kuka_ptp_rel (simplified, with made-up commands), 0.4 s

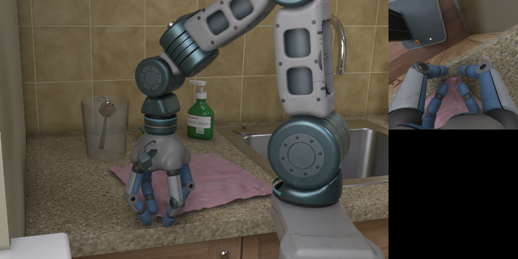R joints 91 -65 1 133 0 46 32, 301 -283 929, 0 0 -100, 53 -85 -1, 38, tips 0 -29 157, 28 0 157, 0 28 157, -28 0 157. Torso joints 593. Camera 263 616 1355, -2 -96 -28, -100 2 3

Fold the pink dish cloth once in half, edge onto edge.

PTP_REL {A1 0.06, A2 0.33, A3 0.29, A4 -0.32, A5 -0.01, A6 0.05, A7 -0.39}
GRIP(28.9)
SET_thumb({thumb_x 0.0, thumb_y 5.4, thumb_z 0.0})
SET_index({index_x -4.7, index_y 0.0, index_z 0.1})
SET_middle({middle_x 0.0, middle_y -4.0, middle_z -0.2})
SET_ring({ring_x 4.3, ring_y 0.0, ring_z -0.1})
